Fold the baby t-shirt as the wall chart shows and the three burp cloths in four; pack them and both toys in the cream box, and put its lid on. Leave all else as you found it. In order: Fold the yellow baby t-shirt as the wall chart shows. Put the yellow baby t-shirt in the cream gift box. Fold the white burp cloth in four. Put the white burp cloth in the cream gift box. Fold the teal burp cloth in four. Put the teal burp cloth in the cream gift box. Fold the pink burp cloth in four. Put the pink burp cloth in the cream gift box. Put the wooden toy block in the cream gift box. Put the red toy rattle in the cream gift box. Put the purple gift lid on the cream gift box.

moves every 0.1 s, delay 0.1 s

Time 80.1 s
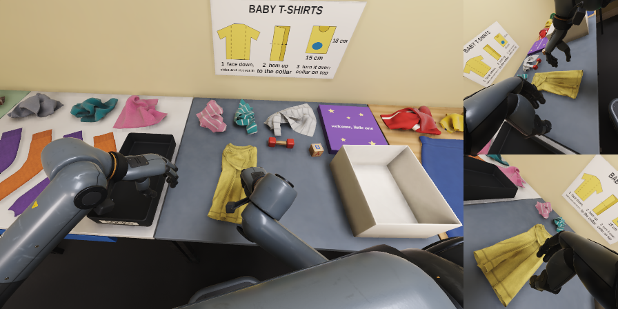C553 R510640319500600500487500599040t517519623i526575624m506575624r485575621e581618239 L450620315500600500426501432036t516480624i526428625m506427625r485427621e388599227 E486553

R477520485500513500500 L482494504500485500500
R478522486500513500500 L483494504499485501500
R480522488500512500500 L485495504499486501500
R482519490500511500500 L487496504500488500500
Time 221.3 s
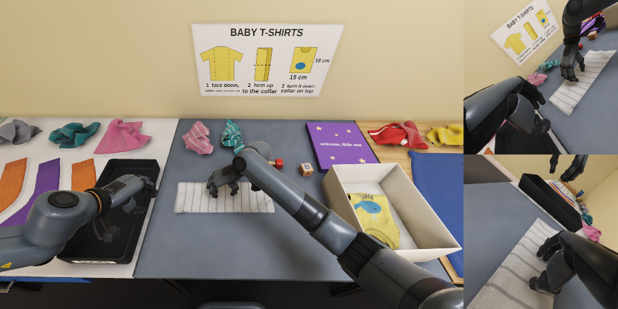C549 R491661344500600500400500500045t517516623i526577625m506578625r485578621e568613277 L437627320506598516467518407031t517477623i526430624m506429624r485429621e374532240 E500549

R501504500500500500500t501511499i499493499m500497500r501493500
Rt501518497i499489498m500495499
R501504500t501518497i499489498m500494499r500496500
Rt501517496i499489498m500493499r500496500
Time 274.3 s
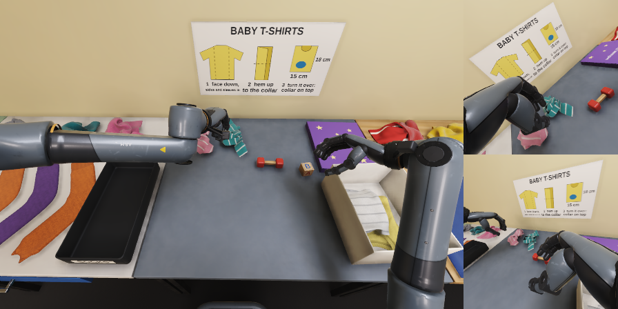C549 R562607337429571494491500600050t516514623i527580624m506580625r484580621e577622244 L490613375514597521475524406021t517472624i525434625m506435624r486435621e400554298 E500549

L513530516497498503500m500499500
L513529517497498503500
L514529518496498503500
L514529518496498502500
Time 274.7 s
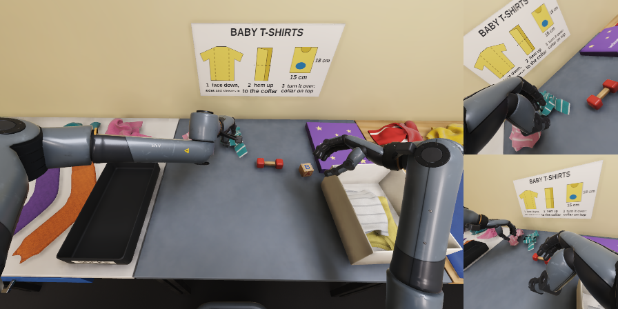C549 R562608337430571494491500600050t516514623i527580624m506580625r484580621e577622244 L496626382508598517476518405024t517473624i525433625m506433624r486433621e411561304 E500549

L514529518497499502500
L514530517497499503500
L513530515497499503500e533511506
L511530513497498503500
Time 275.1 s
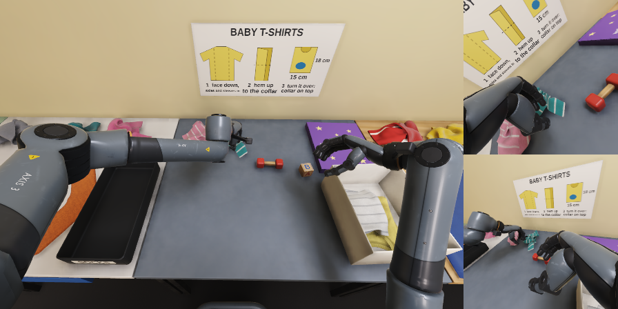C549 R562607337430571494491500600050t516514623i527580624m506580625r484580621e577622244 L502639390504599510478511403024t517473624i525433625m506433624r486433621e425567309 E500549

L508528511498499502500
L506525507498499501500
L503520504
L502513502
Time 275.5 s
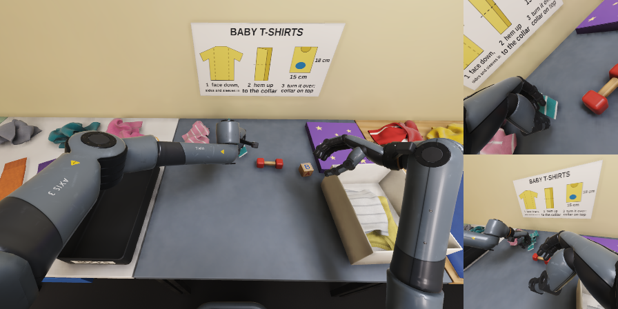C549 R562607337429571494491500600050t516514623i527580624m506580625r484580621e577622244 L505652394501600506479506402024t517473624i525433625m506433624r486433621e437573309 E500549

L501507501
hold
hold
hold
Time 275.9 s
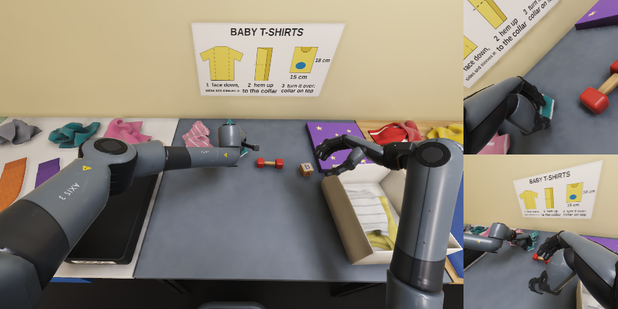C549 R562607337429571494491500600050t516514623i527580624m506580625r484580621e577622244 L506655395501600506480506402024t517473624i525433625m506433624r486433621e440576309 E500549

L500503501
L501506503
L501508504
L501508504500501500500
L501508504
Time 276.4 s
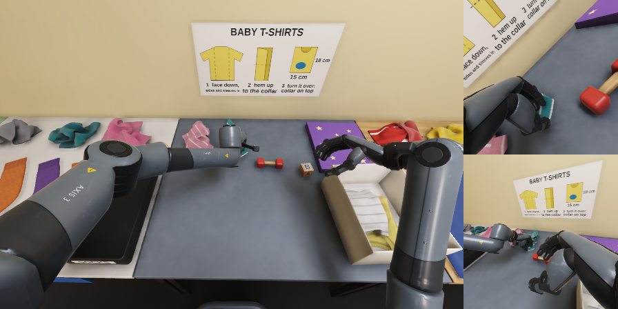C549 R562607337429571494491500600050t516514623i527580624m506580625r484580621e577622244 L506658396501600506480506402024t517473624i525433625m506433624r486433621e443578308 E500549

L501507504499500500500
hold
hold
Lt501498500
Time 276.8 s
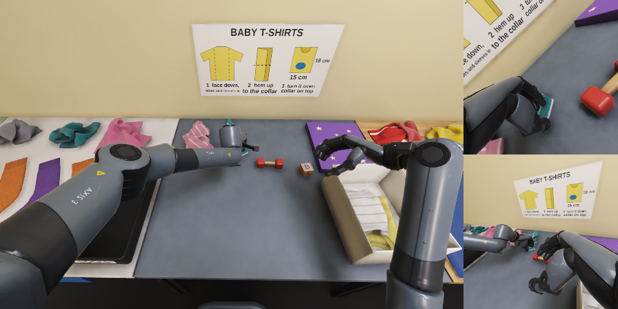C549 R562607338430571494491500600050t516514623i527580624m506580625r484580621e577622245 L507659398501600505479505402025t516475624i525433625m506433624r486433621e446578308 E500549

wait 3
Lt501497500i500499500
L500503501
Lm500500501
hold
L499503500t502496499
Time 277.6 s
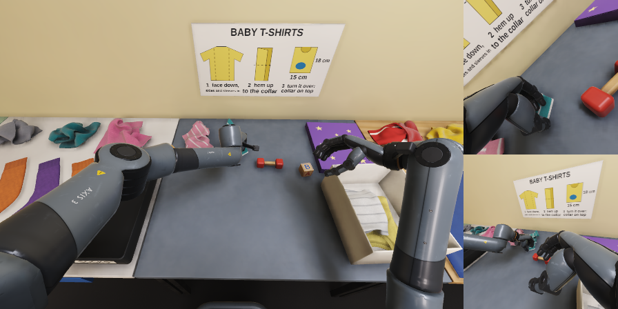C549 R562607338429571494491500600050t516514623i527580624m506580625r484580621e577622245 L507659398501600505479505402025t516475624i525433625m506433625r486433621e446578308 E500549

hold
Lm500499499
L500502500
Lm500499500
Lt499500500i500501500
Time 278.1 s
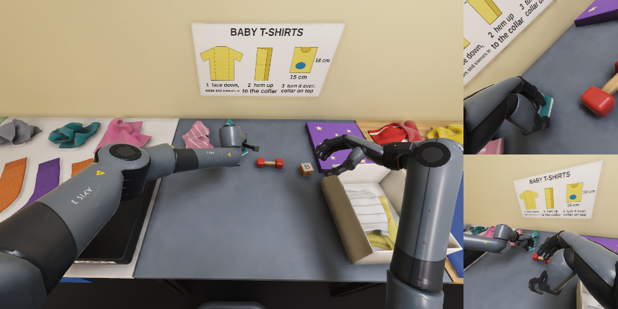C549 R562607338429571494491500600050t516514623i527580624m506580625r484580621e577622245 L507659398501600505479505402022t518472623i525433625m506433624r486433621e446578308 E500549

Lt500501500
hold
Lt500501500
L499503500t499499500i500501500m500502500r500502500
Lt500496500i500503500m500501500r500505500
L499503499t500487497i499507498m500503499r500505500
Lt502479493i499512496m500505498r500504500
Lt502479492i499513496m500507498r500503500
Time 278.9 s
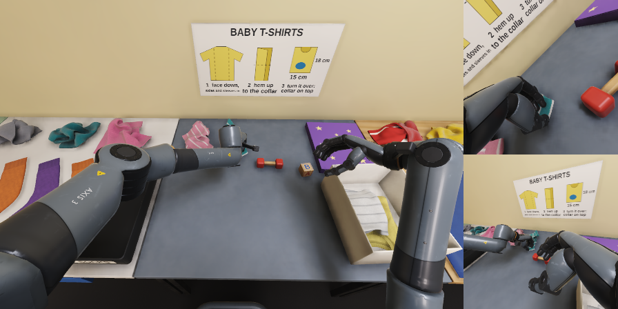C549 R562607338429571494491500600050t516514623i527580624m506580625r484580621e577622245 L507660398501600505479505402010t517464622i525439623m506436624r486438621e446579308 E500549

Lt502484494i499510497m500506499
L500502499t501493498i500506499r500503500
Lt501497499i500505499r500503500
L500503500t500501501i500503500m500500501r500504500
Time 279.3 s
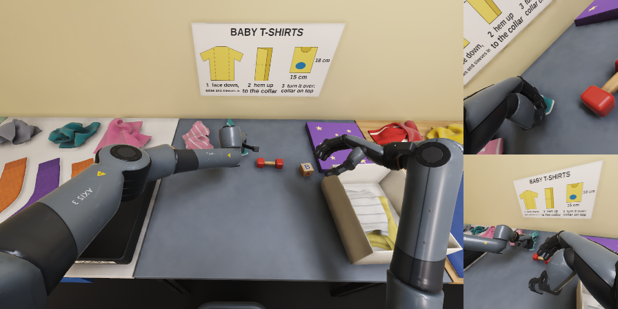C549 R562607338429571494491500600050t516514623i527580624m506580625r484580621e577622245 L506660398501600505479506402000t518453618i524444623m506442622r486441621e446579308 E500549

Lt500504502i500501500
Lt500504502m500499501
Lt500505502i500499501r500499500
Lt500509504i500496502m500499502r500497500
Lt500503502i500497501m500498501r500501500
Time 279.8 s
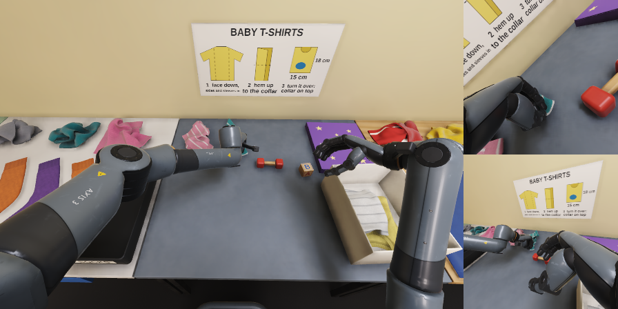C549 R562607338429571494491500600050t516514623i527580624m506580625r484580621e577622245 L507660398501600506479506402000t517458621i524445623m506442623r487444621e446579308 E500549

Lt501496499i500501500m500501500
Lt501494498r500504500
L500503500i500503499m500502500r500502500
Lt501490496i500506498m500503499
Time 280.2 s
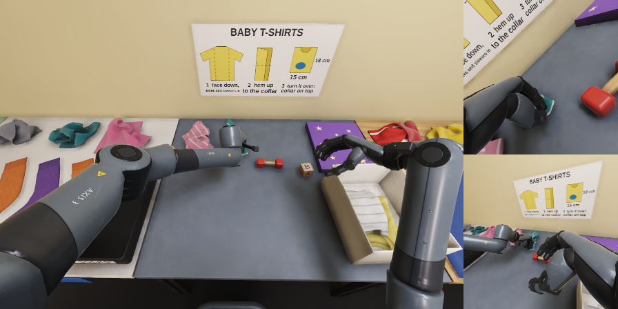C549 R562607338429571494491500600050t516514623i527580624m506580625r484580621e577622245 L507660398501600506479506402000t518457621i524445623m506442623r487445621e446579308 E500549

Lt502486494i499509497m500504499
Lt503479489i499513494m500507497
L499503499t504478489i499514494r500501500
Lm500507497
Lm500507497r500501500
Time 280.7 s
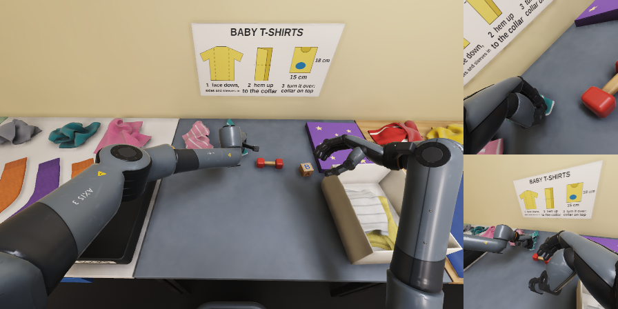C549 R562607338429571494491500600050t516514623i527580624m506580625r484580621e577622245 L507660398501600505479506402000t516452620i524446623m506444623r487446621e446579308 E500549

Lt505481490i499515494r500501500
Lt505480489i499516493r500501500
Lm500506498r500501500
Lr500501500
Lr500501500
Lm500506497
Lr500501500
L499501499500500500500
